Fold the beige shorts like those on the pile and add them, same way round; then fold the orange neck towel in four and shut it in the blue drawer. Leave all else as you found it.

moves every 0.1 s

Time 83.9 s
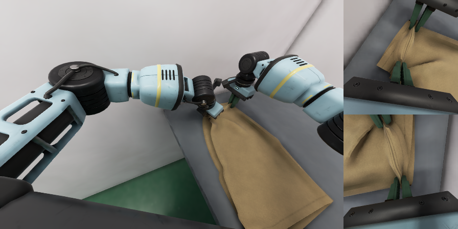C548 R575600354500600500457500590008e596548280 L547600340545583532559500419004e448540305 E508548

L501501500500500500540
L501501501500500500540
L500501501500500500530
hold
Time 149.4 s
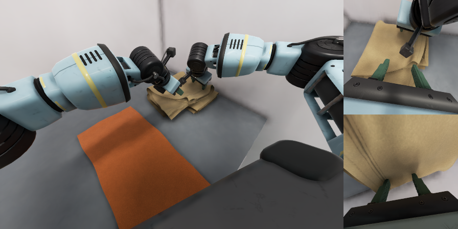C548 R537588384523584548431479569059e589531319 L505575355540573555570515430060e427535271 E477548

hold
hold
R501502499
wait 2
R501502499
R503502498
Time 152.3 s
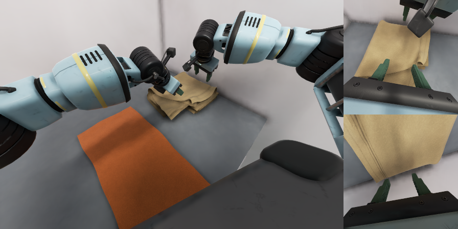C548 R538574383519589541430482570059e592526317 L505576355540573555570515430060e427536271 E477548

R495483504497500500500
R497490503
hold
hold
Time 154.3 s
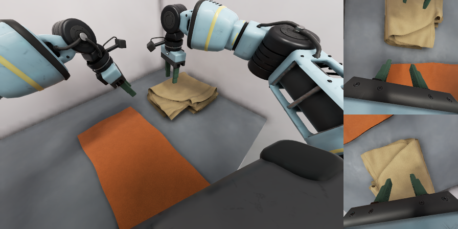C548 R498571368492600500448496586049e563527322 L458571345534591524552503415050e407532263 E477548

R475505490493503506500 L470504493495503503500
R476505490493504506500 L470505493495503503500
R477504491493504506500 L471505494494504503500
R479505492493503506500 L474506494494504503500
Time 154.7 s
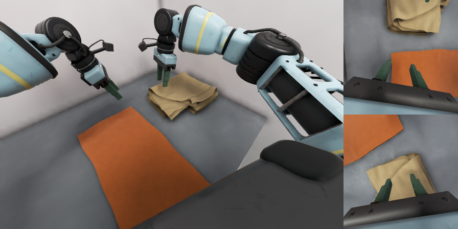C548 R487573364483598490453501588049e557530322 L445573342531594515547498412050e404532261 E477548

R482504493493503506500 L477506495495504503500
R489503495 L485503497
L495501499
hold
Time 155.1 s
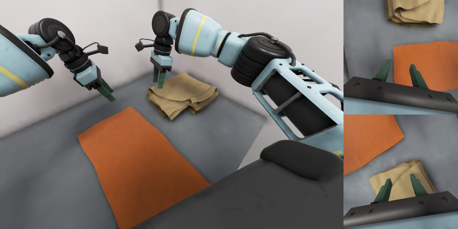C548 R483574363479597486455503589049e554532322 L440574341530595511545496411050e404533261 E477548

hold
E502500
E518500
E541500
E559500
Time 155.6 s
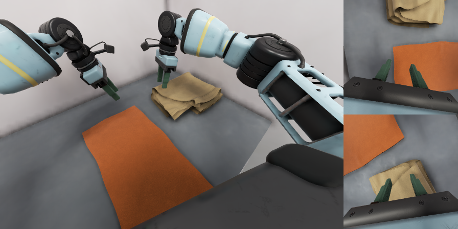C548 R492574363478597487460503592049e559532319 L447574344530595509539496408050e406533267 E480548

E558500
hold
hold
L500500500500500501500
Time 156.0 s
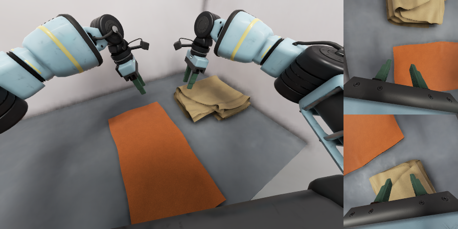C548 R518574362476597492479503598049e576532305 L470574352531595503521496402050e415533284 E492548

hold
hold
hold
hold
B500499503
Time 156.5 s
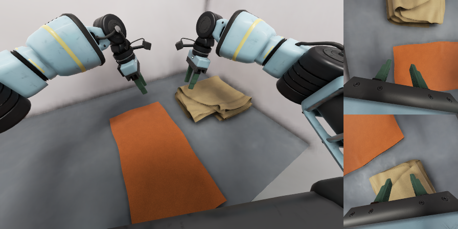C548 R519574362476597492480503598049e576532305 L471574353531595503520496402050e416532285 E492548

B498497514
B496493531
B493489548
B492486559
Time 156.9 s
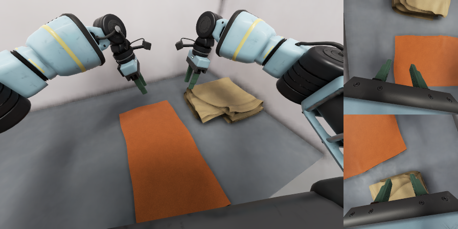C548 R519574362476597492480503598049e578532304 L471574352531595503520496402050e417532287 E492548

B491485564
B492485563
B493487556
B495490543
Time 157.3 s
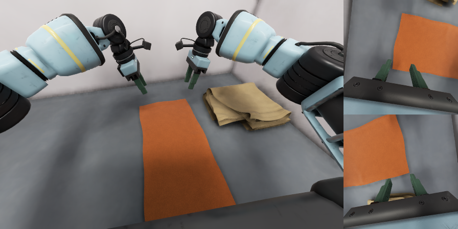C548 R519574362476597492480503598049e577532304 L471574353531595503520496402050e416533287 E492548

B496494526
hold
hold
L500500500
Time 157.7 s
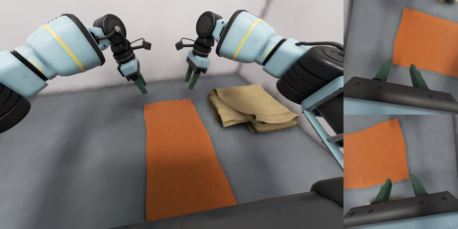C548 R519574362476597492480503598049e576532305 L471574352531595503520496402050e415533285 E492548

hold
hold
R500506500 L500506500
R500512500 L501512501
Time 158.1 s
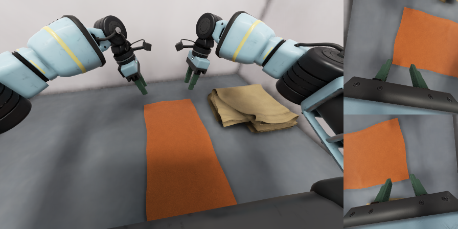C548 R519576362476597492480503598049e576533305 L471576353531595503520496402050e415533285 E492548

R500518501 L501518501
R499520501 L501520501
R499522501499500500500 L500523501
R499524501 L501525501
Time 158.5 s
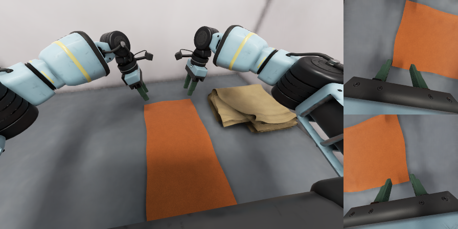C548 R518585363476597491480504598049e576537305 L472585353531595503520496402050e415537285 E492548

R499525501 L501526502499500500500
R500525501 L502525502
R500524501 L501523501500500499500
R500522501499500500500 L501522501
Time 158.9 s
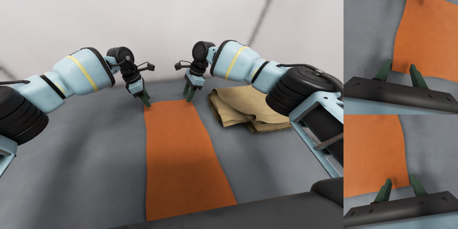C548 R518595363476597491480504598049e576543305 L472595353531595502520495402050e416543286 E492548

R499517500 L500519501
R499514500e498504500 L501515501
R500508500 L501508500
hold
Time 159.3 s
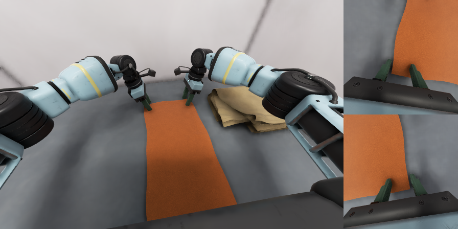C548 R518600363476597490480505598049e575546305 L472601354531595502520495402050e417546286 E492548

hold
hold
R500501500 L500500500
R500502500 L501502500
R499503500 L501503500
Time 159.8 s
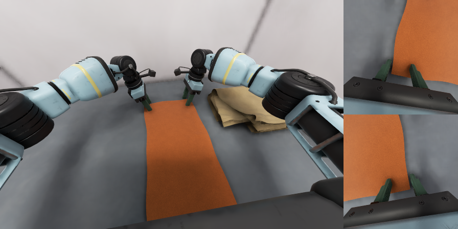C548 R518601363476597490480505598049e575546306 L473601354531595502520495402050e417547286 E492548

R499504500 L501503500
R499504500 L501503500
R499504500 L501504500
hold
